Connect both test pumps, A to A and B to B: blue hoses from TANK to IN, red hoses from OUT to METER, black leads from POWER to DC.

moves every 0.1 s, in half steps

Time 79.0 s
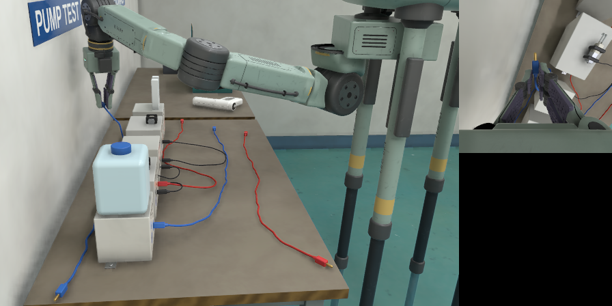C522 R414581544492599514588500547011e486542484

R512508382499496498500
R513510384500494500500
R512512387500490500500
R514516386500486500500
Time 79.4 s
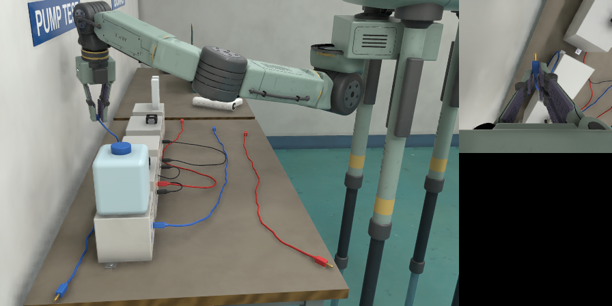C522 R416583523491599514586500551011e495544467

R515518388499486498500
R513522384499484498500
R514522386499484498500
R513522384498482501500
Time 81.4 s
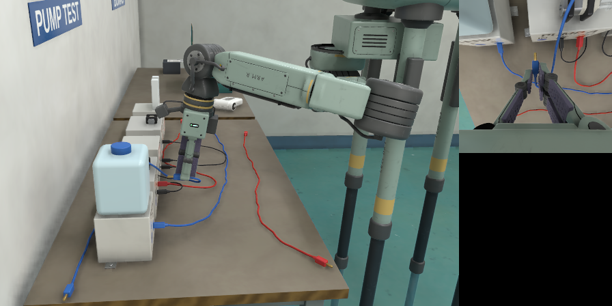C522 R479601472483598499495500600011e568550431

R533584542500484500500
R507572525500492500500
R495552509
R494528501
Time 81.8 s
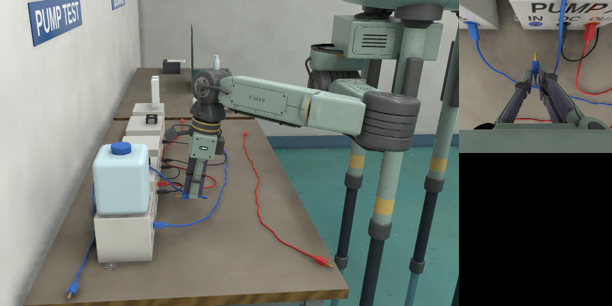C522 R481615477483599498490500599011e568555430

hold
hold
hold
hold
R488502499
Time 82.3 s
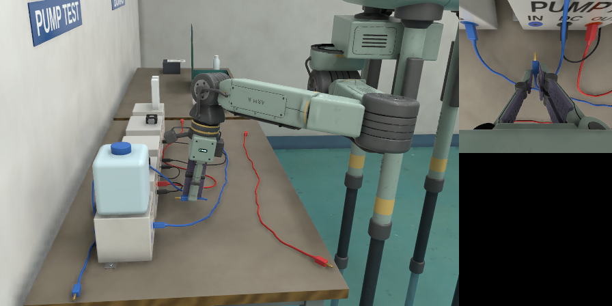C522 R481615477483598498490500599011e568556430

R477504497
R471504498
R471504498
R470504496
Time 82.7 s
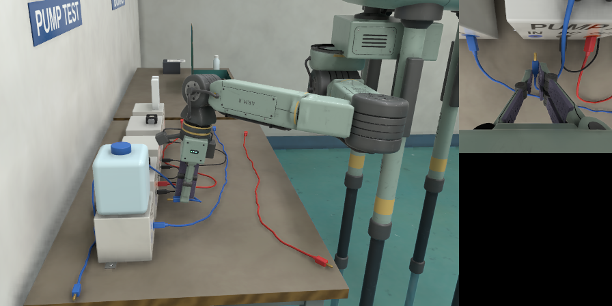C522 R476616476483599498490500599011e563556430

R468504497
R471502498
R475502498
R476500496
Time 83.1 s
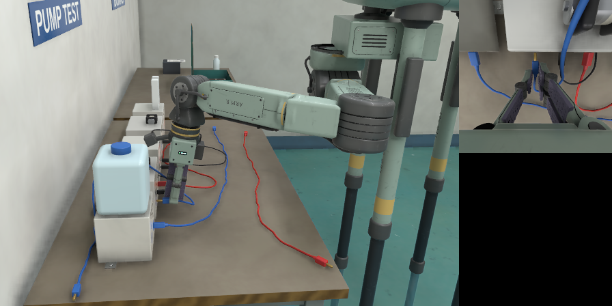C522 R470616476483599498490500599011e558557430

R474500496500500504500
R472498497
R470498496500500509500
hold
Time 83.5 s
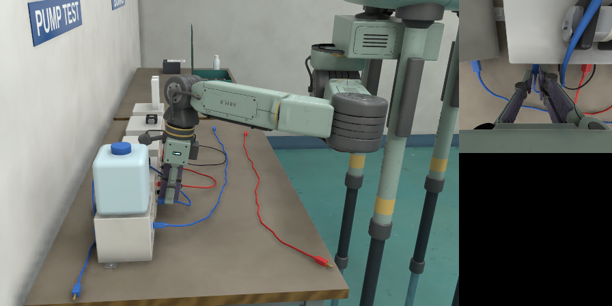C522 R467616475483599498490500599011e555557431

hold
R490498498500498504500
R500498500500498500500
hold
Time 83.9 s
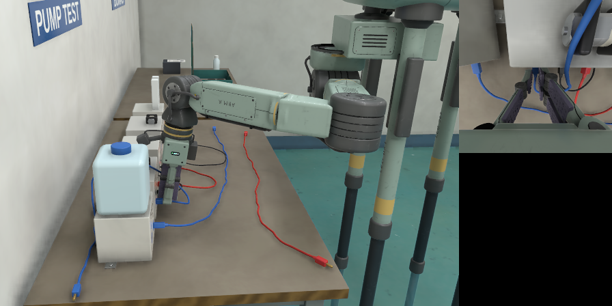C522 R467616475484599498490500599011e555556431

R500500500
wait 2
R500500500
R502500499
hold
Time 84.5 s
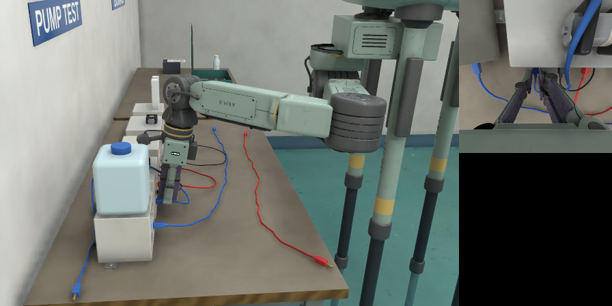C522 R467616475483599499490500599011e555556431

hold
R502500499500500500510
R502500499500500500509
hold
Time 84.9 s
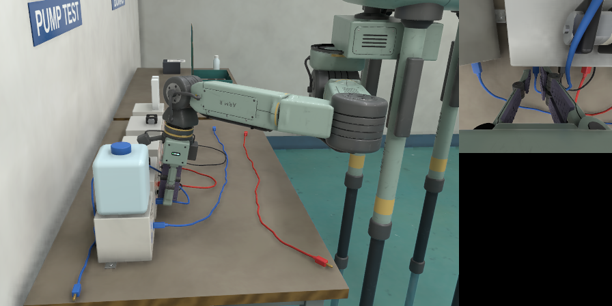C522 R467616475483599499490500599020e555557431

hold
R507494501
R519482502
R533460505e526488499
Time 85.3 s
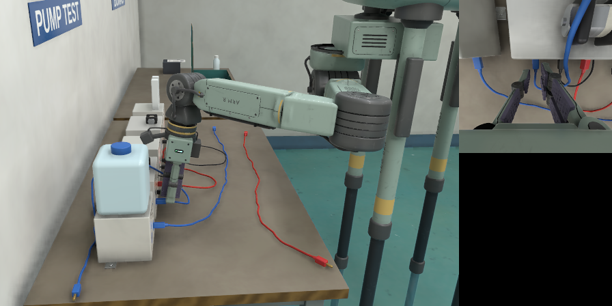C522 R469614475483599498490500599020e557556430

R546434505
R542416496500496500500
R528404480499492498500
R519418454499482498500
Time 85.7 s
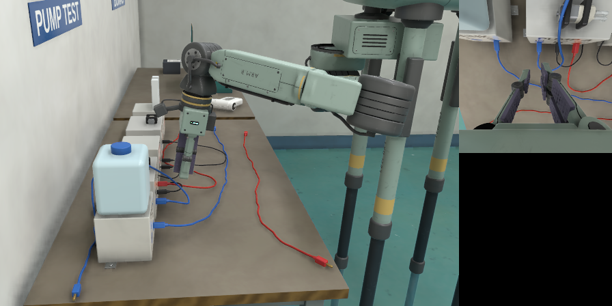C522 R477596473483599497486500599020e564549431

R516448424499472498500
R519478401499462498500
R519494397499460498500
R519498397499460498500
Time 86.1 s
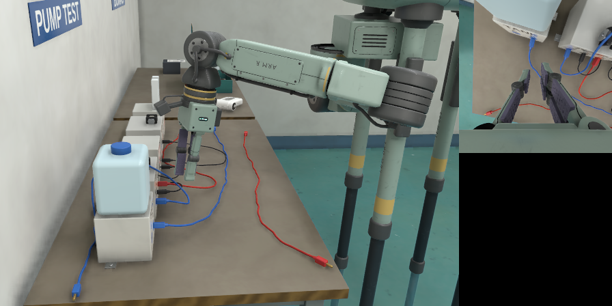C522 R480592457485599493464501593020e574545432

R521500396499460498500
R521500396497462499500
R519500397497462499500
R517500398497460499500
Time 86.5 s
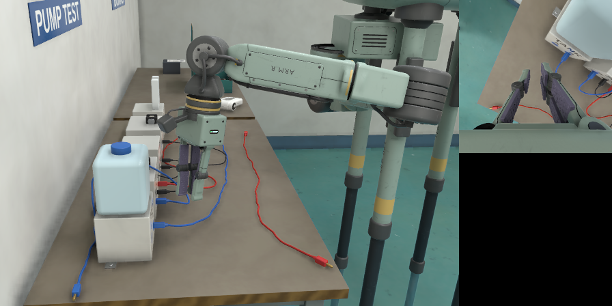C522 R484592432489599489437502578020e580545433

R515500403497462499500
R506500407497462499500e493502499
R489500419497462499500
R466502436497462499500
